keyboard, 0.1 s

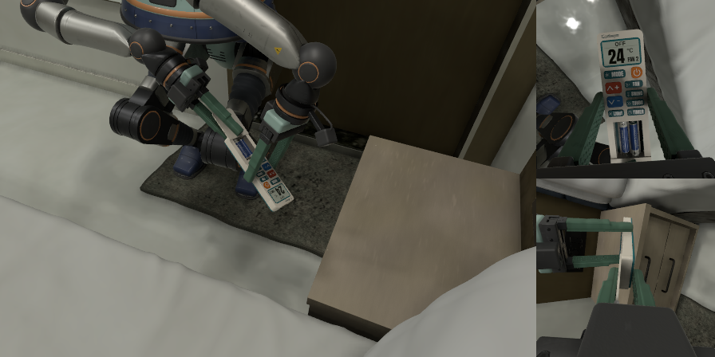R -59 501 615, 71 51 -48, -52 84 14, 17. L -4 537 553, -35 94 -3, -65 -26 -72, 51. Camera 691, 1 71 70, 100 -2 0

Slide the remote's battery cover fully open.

R> z25 L> x10
